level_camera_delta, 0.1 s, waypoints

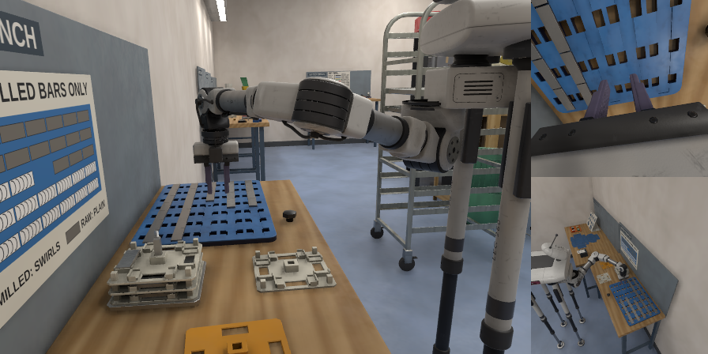R -130 267 957, 0 100 -1, 100 0 9, 32. Base. Camera 377, -1 24 97, 100 3 0

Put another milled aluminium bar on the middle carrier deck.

R523515551501502499500 B499500500
